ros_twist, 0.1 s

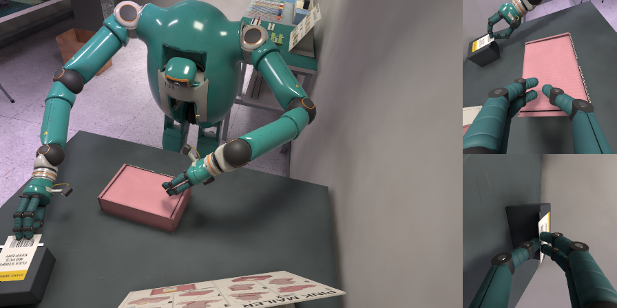R 752 -206 878, 92 30 -27, 25 9 96, 0, tips 0 -6 146, 12 7 146, -12 7 147. L 541 101 938, 12 -74 -67, -95 10 -29, 6, tips 0 12 145, 12 -11 146, -12 -11 147. Base. Camera 1017 300 1558, -73 -6 -68, -19 97 12

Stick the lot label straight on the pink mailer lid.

right_twist: {linear: {x: 0.010, y: 0.000, z: 0.040}, angular: {x: 0.00, y: 0.00, z: 0.00}}
right_gripper: {position: 0.000}
right_thumb: {thumb_x: 0.000, thumb_y: 0.000, thumb_z: 0.000}
right_index: {index_x: 0.000, index_y: 0.000, index_z: 0.000}
right_middle: {middle_x: 0.000, middle_y: 0.000, middle_z: 0.000}
left_twist: {linear: {x: 0.000, y: 0.000, z: 0.000}, angular: {x: 0.00, y: 0.00, z: 0.00}}
left_gripper: {position: 0.006}
left_thumb: {thumb_x: 0.000, thumb_y: 0.000, thumb_z: 0.000}
left_index: {index_x: 0.000, index_y: 0.000, index_z: 0.000}
left_middle: {middle_x: 0.000, middle_y: 0.000, middle_z: 0.000}
cmd_vel: {linear: {x: 0.000, y: 0.000}, angular: {z: 0.00}}
